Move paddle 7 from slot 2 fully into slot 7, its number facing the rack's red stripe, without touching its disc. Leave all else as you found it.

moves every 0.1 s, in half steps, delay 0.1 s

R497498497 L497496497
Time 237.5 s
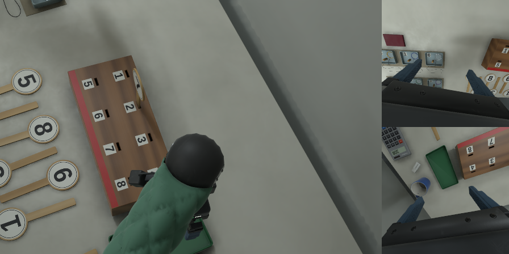C564 R521753331500600500477500597110e445716230 L455759489500600500523500403110e338721536

R497500503503502503500
R495504510504508507500 L499496498
R491508519506514513500
R487512529509518518497
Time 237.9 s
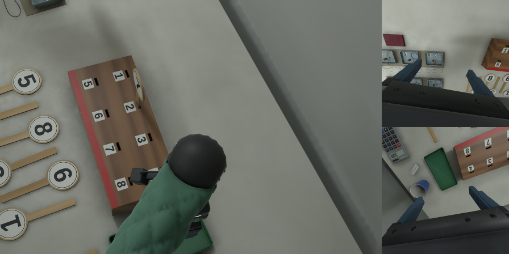C564 R520754333496600502481497598110e446717231 L455758489500600500523500403110e338721536

R487514533512520521500
R485518536515524523497
R484518538515524525500 L497496497
R484516538514524525496
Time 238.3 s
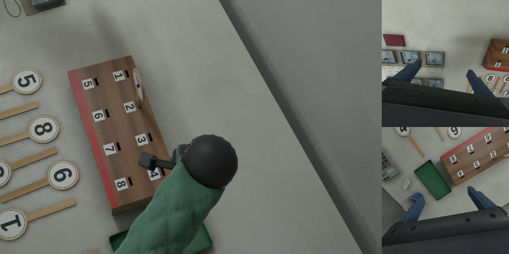C564 R517758341481597513498486599104e448721235 L455759489500600500523500403110e338721536

R486516537513524523500
R488516537513524523494e516532527
R486516537514524525500e513530523
R486516537515524525495
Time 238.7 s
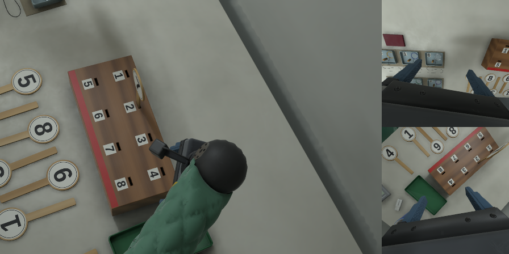C564 R515762350467591527519479596094e451727238 L455759489500600500523500403110e338721536

R486516537515524525500
R486516537514524525493
R486516539514524525500
R488516539515526523493
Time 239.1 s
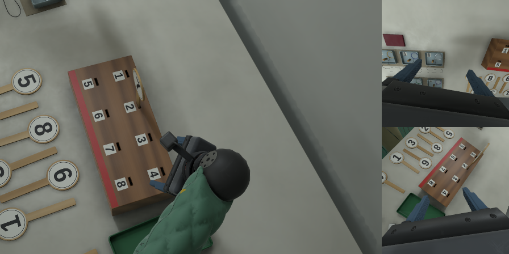C564 R512766358457580542541475588082e452734239 L455759489500600500523500403110e338721536

R488516539515526523500
R488516537515524525492
R488516539514524525500e508540512
R490518538514524525493e506538513
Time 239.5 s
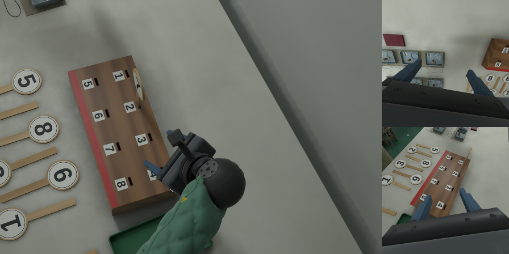C564 R510771367454567558561476576067e452742239 L455759489500600500523500403110e338721536

R488518539515524525500
R490518536515524523492
R490518538513526523500
R488520539514526525493
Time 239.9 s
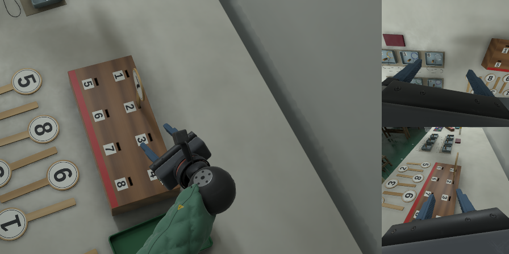C564 R508775376455552573577482561052e452750238 L455759489500600500523500403110e338721536

R488522539515524525500
R489524541515524525496
R491526540513524523500e499548511
R490524538512522519500e500542513
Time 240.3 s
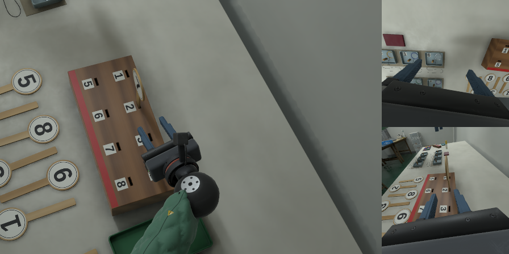C564 R506781385461536585589492544041e451760237 L455759489500600500523500403110e338721536

R491522532511516516500
R490516524507510510500
R494510514504506505500
R496504507
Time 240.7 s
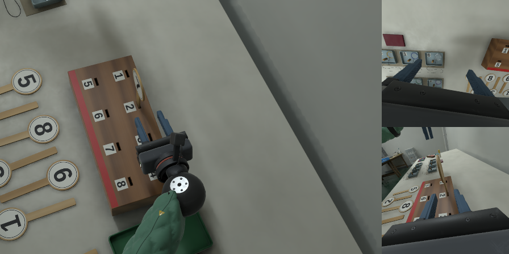C564 R504786392467527591594499534041e450766238 L455759489500600500523500403110e338721536

R497502503501502502500
hold
hold
R499496496
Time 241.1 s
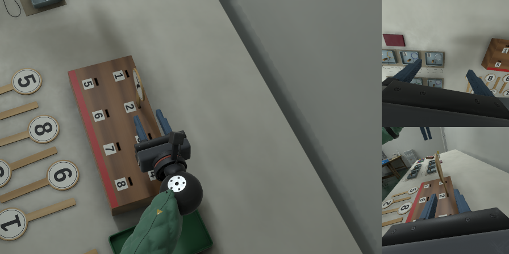C564 R504786393468526591594500533041e450768238 L455759489500600500523500403110e338721536

hold
hold
R499494496
R496494495
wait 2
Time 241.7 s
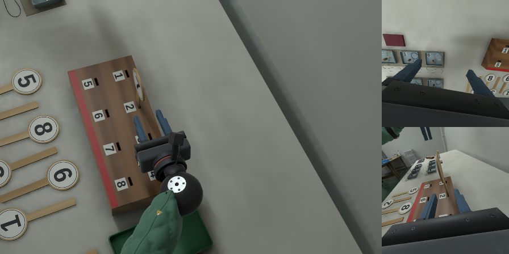C564 R504786393468526591594500533041e450767238 L455759489500600500523500403110e338721536

R499496498
hold
R496500507
R492504521
R485508536
R482512545
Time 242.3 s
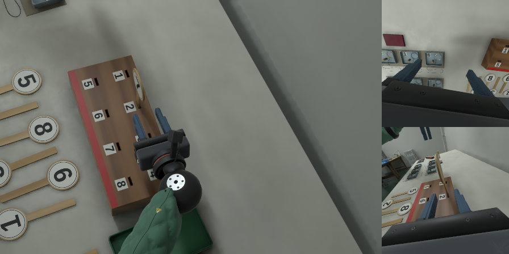C564 R504787395468526591594500533041e450768239 L455759489500600500523500403110e338721536

R482512547e515510546
R480510547
R483506536
R487508527
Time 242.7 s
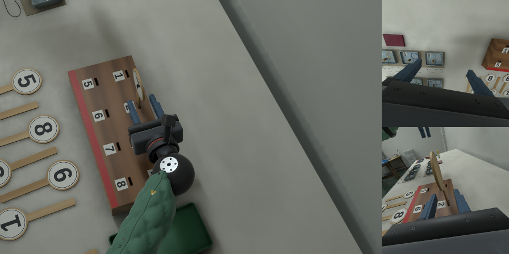C564 R500789405468526591594500533041e453769246 L455759489500600500523500403110e338721536

R492502515
R496500507
hold
hold
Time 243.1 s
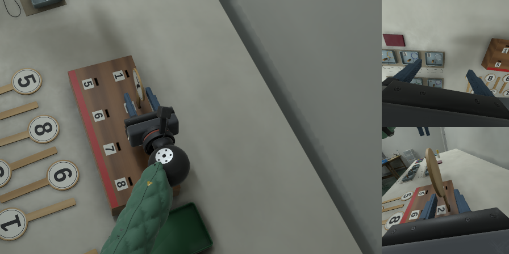C564 R498791410468526591594500533041e454770249 L455759489500600500523500403110e338721536

R498496499502500499460
hold
hold
hold
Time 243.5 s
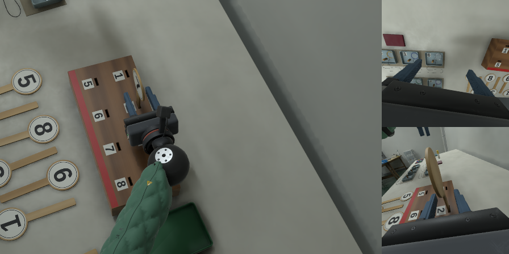C564 R498791410468525591594500533033e454771249 L455759489500600500523500403110e338721536

hold
hold
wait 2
R499492496
R499486496
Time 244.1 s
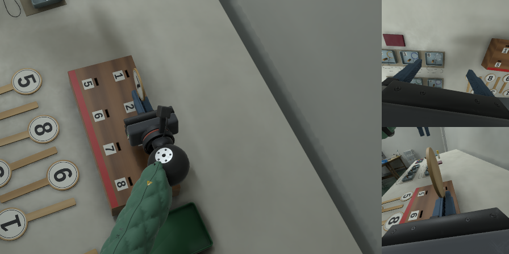C564 R498791410468525591594500533003e454771249 L455759489500600500523500403110e338721536

R498476499
R498462499
R499450498
R499440498e510470514
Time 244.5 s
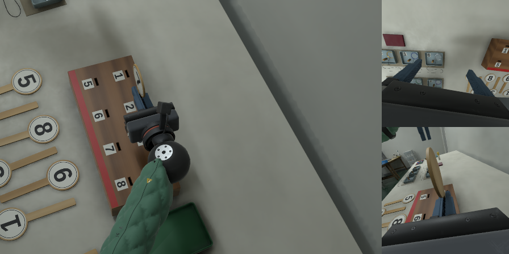C564 R498785410468525591594500533003e454768249 L455759489500600500523500403110e338721536

R497438497
R496444493
R493458481
R487470468
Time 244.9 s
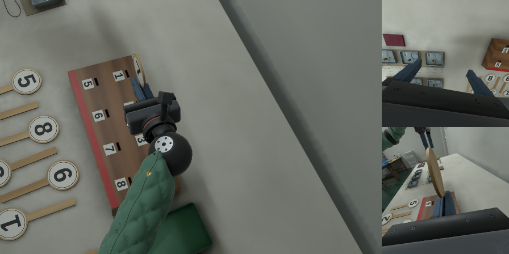C564 R498774409468526591594500533003e455761248 L455759489500600500523500403110e338721536

R479482448
R472492433
R469496423500498500500
R469500422e473502441
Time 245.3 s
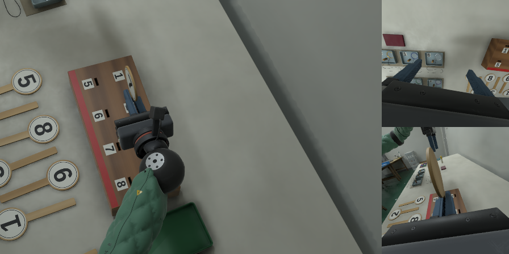C564 R493771397468526591594500533003e451760237 L455759489500600500523500403110e338721536

R474504433
R479506443
R486510465
R492512479
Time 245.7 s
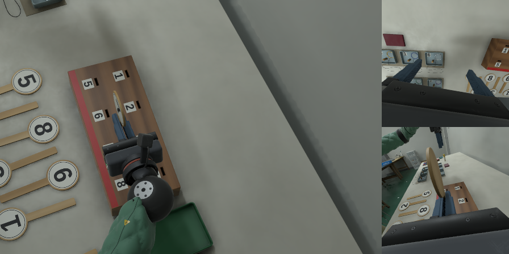C564 R488773384468526591594500533003e445760224 L455759489500600500523500403110e338721536

R494512493
R497510497
R499508496 L498496499
R499506496
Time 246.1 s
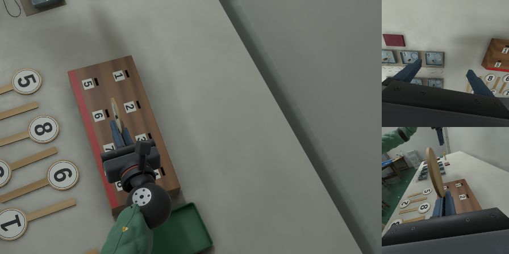C564 R488776383467526591594500534003e443761222 L455759489500600500523500403110e338721536

hold
hold
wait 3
R498498501 L499496496
hold
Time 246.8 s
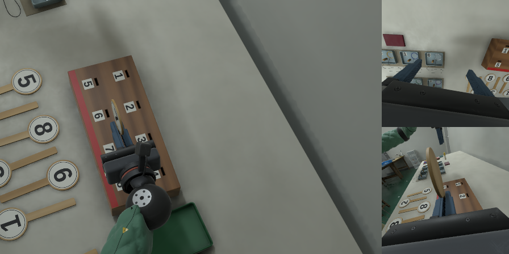C564 R488777383467526591594500534003e443762222 L455759489500600500523500403110e338721536

hold
hold
R498502499
R498506499
R498508499
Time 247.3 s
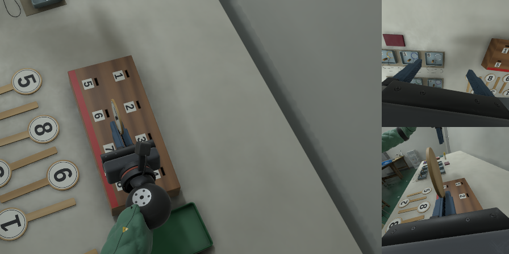C564 R487777383467526591594500534003e443762222 L455759489500600500523500403110e338721536

R497510497
R497512497
R499516498
R499524498
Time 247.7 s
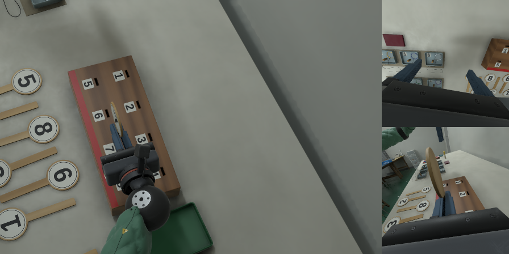C564 R487780383467526591594500534003e443764222 L455759489500600500523500403110e338721536

R499530498
R498532499
R498530499e503516512
R498524499
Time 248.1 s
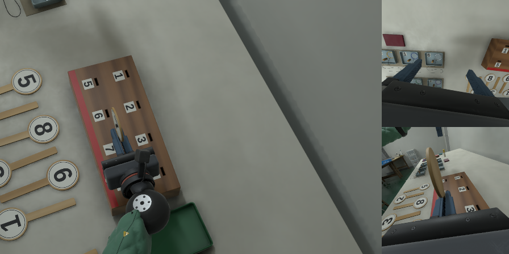C564 R487787383467526591594500534003e442768223 L455759489500600500523500403110e338721536

R499516498
R499510496
R499506496
hold
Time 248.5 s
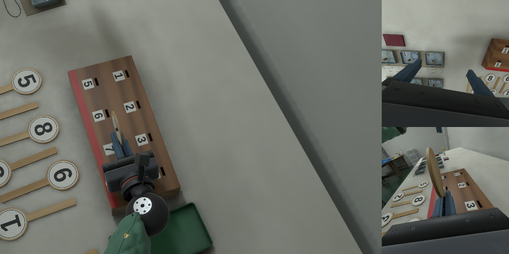C564 R487791383467525591594500534003e442769223 L455759489500600500523500403110e338721536

hold
R498500499499500498527
hold
hold
hold
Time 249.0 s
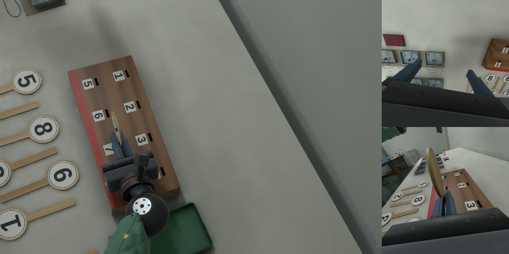C564 R487791383468526591594499534015e442769223 L455759489500600500523500403110e338721536

R499496498
hold
R501494489500500500503
R508490471
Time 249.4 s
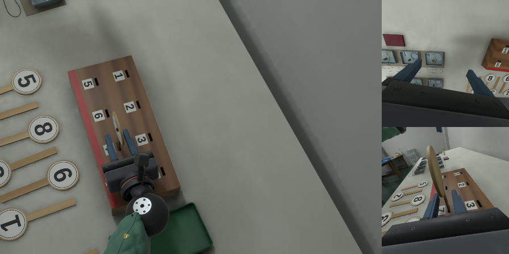C564 R487792383468526591594499534030e442769223 L455759489500600500523500403110e338721536

R517482449500500500508
R523472429
R525458422500500500511e482482466
R527442419e482476466
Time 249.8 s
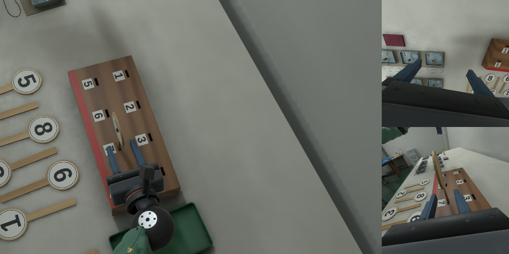C564 R491788373468526591594499534041e439768217 L455759489500600500523500403110e338721536

R523430429500500500506e486472473
R517428445e494474485
R509440466e498482494 L498498499
R506452477e502484499
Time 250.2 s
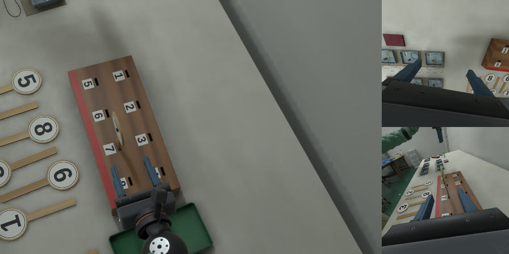C564 R496775359468526591594499533058e435761209 L455758489500600500523500403110e338721536

R503472489e506492507
R500486494
hold
hold
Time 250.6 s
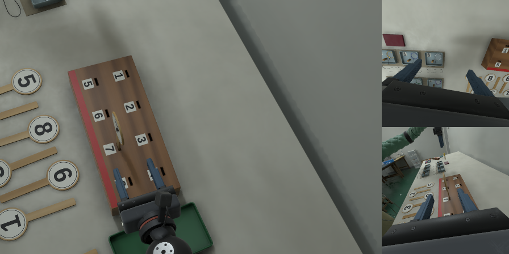C564 R497769356468526591594500533058e434758208 L455759489500600500523500403110e338722536

hold
hold
hold
hold
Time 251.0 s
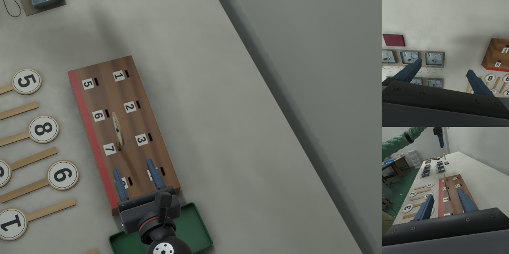C564 R497769356468526591594499533058e434758208 L455759489500600500523500403110e338722536

hold
hold
hold
hold
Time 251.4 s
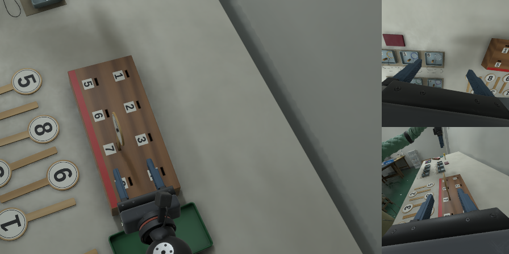C564 R497769356468526591594500533058e434758208 L455759489500600500523500403110e338722536

done
